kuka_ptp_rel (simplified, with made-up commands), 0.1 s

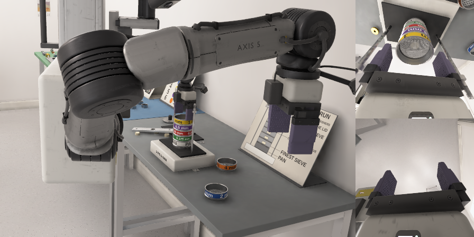R joints -1 122 18 100 125 -98 19, 386 -470 483, 0 0 -100, 0 -100 0, 94. L joints 83 96 -86 108 90 -87 32, 356 572 202, 0 0 -100, 34 -94 0, 94. Torso joints 350. Base. Camera 107 -1139 721, 12 95 -30, 99 -11 5

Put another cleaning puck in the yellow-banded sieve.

L: PTP_REL {A1 0.41, A2 1.19, A3 0.96, A4 1.54, A5 0.49, A6 -1.21, A7 1.35}
L: GRIP(54.0)
